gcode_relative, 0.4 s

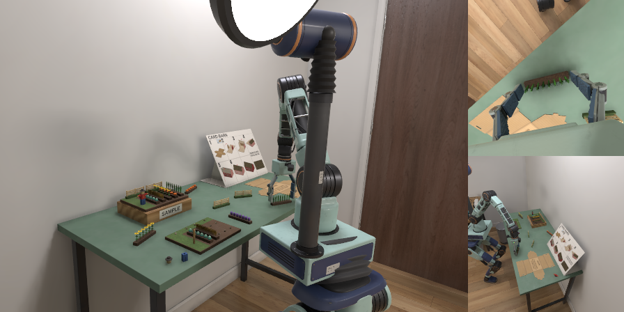R 470 -229 31, 0 0 -100, 4 100 0, 113. Base. Camera -677 740 554, 83 -51 -22, -51 -86 3

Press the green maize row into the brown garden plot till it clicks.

G91 G1 X0.0 Y0.0 Z0.0 A0.0 B0.0 C0.0 S89.4
